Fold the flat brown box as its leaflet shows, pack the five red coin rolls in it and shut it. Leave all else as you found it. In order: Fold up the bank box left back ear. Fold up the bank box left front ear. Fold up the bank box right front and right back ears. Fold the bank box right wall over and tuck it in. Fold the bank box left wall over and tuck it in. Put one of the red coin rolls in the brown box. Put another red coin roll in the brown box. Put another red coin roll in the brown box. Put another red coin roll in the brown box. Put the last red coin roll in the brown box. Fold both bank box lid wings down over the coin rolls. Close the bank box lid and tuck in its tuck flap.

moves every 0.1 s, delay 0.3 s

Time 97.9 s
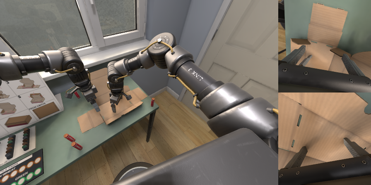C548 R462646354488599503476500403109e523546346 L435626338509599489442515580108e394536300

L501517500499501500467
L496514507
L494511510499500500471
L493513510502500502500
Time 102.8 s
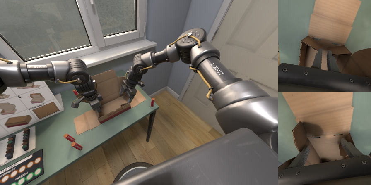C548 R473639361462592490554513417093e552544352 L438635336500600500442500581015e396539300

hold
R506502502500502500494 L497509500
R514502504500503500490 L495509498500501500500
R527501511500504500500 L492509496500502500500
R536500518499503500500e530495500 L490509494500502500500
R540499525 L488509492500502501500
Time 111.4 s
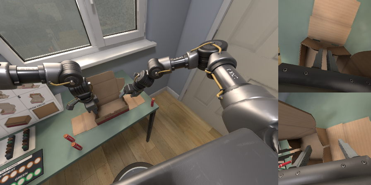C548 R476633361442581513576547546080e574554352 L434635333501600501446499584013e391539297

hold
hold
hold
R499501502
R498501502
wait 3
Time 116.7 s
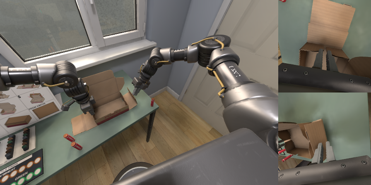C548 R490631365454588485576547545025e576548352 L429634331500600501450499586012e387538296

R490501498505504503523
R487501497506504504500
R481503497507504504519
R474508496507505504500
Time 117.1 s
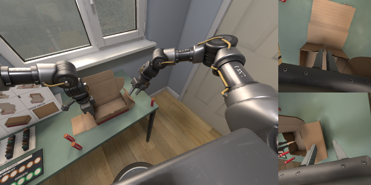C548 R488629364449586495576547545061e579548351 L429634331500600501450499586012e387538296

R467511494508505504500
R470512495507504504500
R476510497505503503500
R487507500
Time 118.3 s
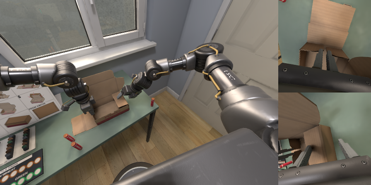C548 R473632360442580515576547545071e571555353 L429634331500600501450499586012e387538296

R485508507515505493500
R488511508516503491494
R492514510517502489500
R494516510516502488491
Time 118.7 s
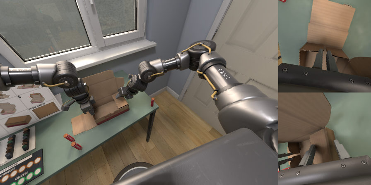C548 R467632361447579530581535548056e560553353 L429634331500600501450499586012e387538296

R497517509515502487500
R497516507513501487492
R500513507510500488500
R501510506506500490484
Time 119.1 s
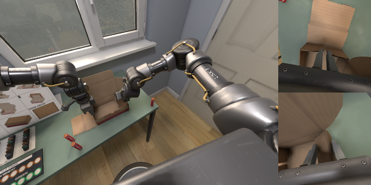C548 R466636364461577550586510551041e543552352 L429634331500600501449499586012e386539296

R504508507504500492500
R502507505502500494490 L498516500499500500500
R503506505502500494500
R503505505
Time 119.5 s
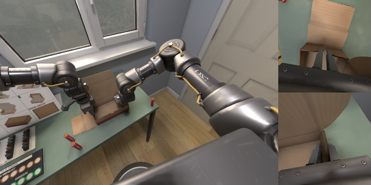C548 R467639366472576559586492551021e533552350 L429634331500600501449499586012e386539296

R503506505
R502508505 L497516499
R502512505
R502518505
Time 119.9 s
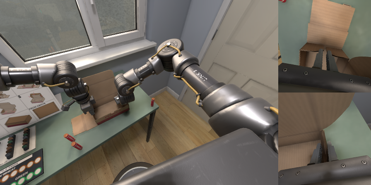C548 R469639366474575560585489552017e533552350 L430634331500600501449499586012e387538296

R503521505
R502523504
R501521505502500498500
R501519505503500497500
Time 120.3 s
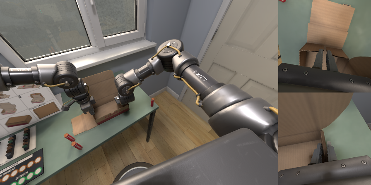C548 R469640367476577560585488551015e532553350 L429634332500600502449498586011e387539297

R501517505504499497500
R501517505504499497500
hold
hold
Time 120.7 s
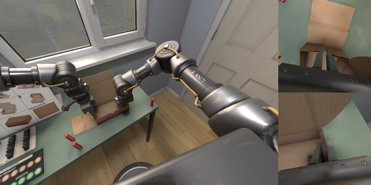C548 R469641367478577560585485550015e530553350 L429634332500600502449498586012e387539297

L498511500498500500509
L498505500498500500520
L494497498e496491496
L489491494498502499510
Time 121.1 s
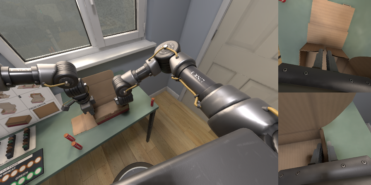C548 R469641367478576561585484551016e530553349 L429634331500600502449498586011e387539297

L478499486499512500500
L468504480501525501468
L464512475501539502500
L466517475501548503500
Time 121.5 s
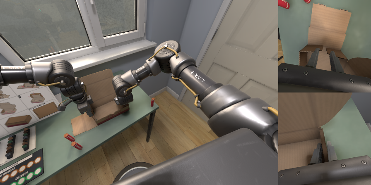C548 R470641366478577560584484551016e530553349 L424631326500600501459499591019e383535293

L469518478500552502500e478501480
L470517481499554502500
L469514486497554501500e479508480
L470513488495553501500e482513483
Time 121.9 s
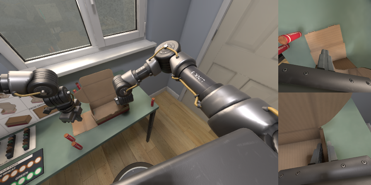C548 R470641367478577560584484551016e530553349 L412637317498600503514497599000e372535284

L474515492495545501500e484518486
L480518495496536501500e489518491
L489518498497521500500e495517497
L497515502499509500500
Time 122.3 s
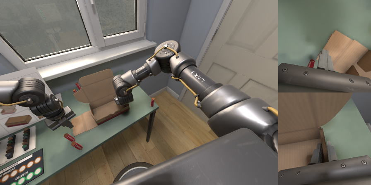C548 R470641367478577560584484551016e530553349 L401641311498600500575502566000e365539277

L503510506
L506506507
L506503507
L505502506
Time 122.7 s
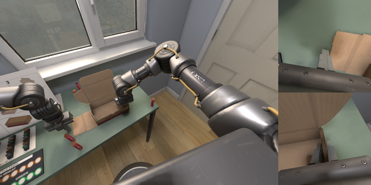C548 R470641367478577560584483551016e530553349 L399647310497600499586503550000e364545276

hold
R501516505
hold
hold
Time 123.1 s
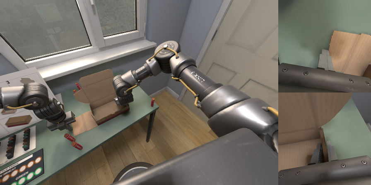C548 R470641367478577560584483551016e531553349 L400647311497600498586504551000e365545278

L503500505
L503497505
L504492505501500498500
L505488505502500496500
L508484507505500490500
L511483509508500484500
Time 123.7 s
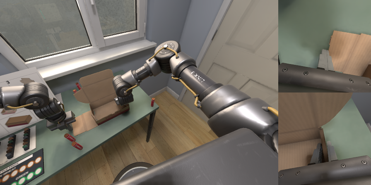C548 R470641367478577560584483551016e531553349 L400646311496600498586504551000e365544278

L517484512512500478500
L522487515515501474500
L527492518515501474500
L527497519513500479500e485519474
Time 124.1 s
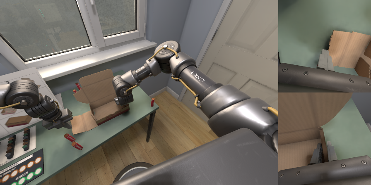C548 R470641367478577560584483551016e531553349 L403639313514599509585484551000e357543267

L522492516510498488500
L517486513508497497514
L512485510507496503500
L508488508506496505531
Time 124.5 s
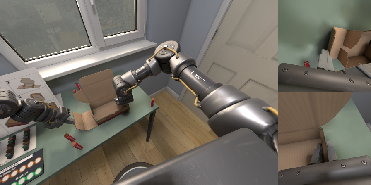C548 R470641367478577560584483551016e530553349 L412636318539589525577454545000e351549255

L505493506506496505500
L504496505505496504522
L505500506505497503500
L506501509505497503521
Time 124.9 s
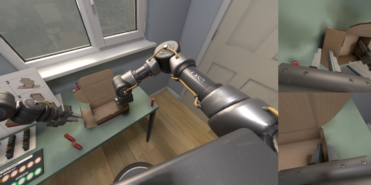C548 R470641367478577560584483551016e530553349 L416630320534587535576453545032e351547256

L508503512505497503500
L511504515506496503516
L516508521507495504500
L520511526508495505500
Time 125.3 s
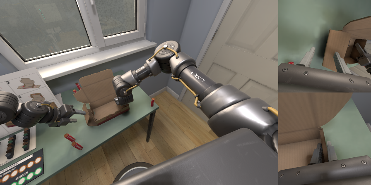C548 R470641367478577560584483551016e530553349 L418629322527586544576453545067e352548259

L519512524506496504500e520507534
L514511519505496503500
L506508512
hold
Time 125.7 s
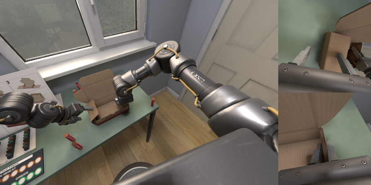C548 R470641367478577560584483551016e530553349 L425631330520582554576452544080e359551270

hold
L499503503499500501500
hold
hold
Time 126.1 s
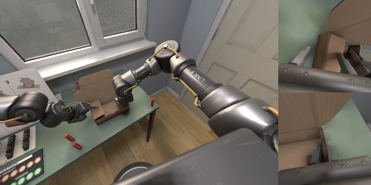C548 R470641367478577560584483551016e530553349 L428632333517580557576452544080e361551273

hold
L500501506500499503491
L502500510500498506476
L504500515502497509500
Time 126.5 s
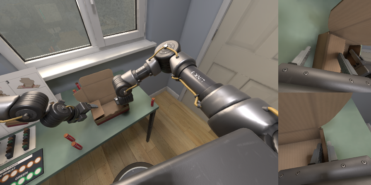C548 R470641367478577560584483551016e530553349 L428632333517580557576453544080e361551274

L505502518503496512500
L503506517501496515500
L501510515499497517500
L498514510496498519479
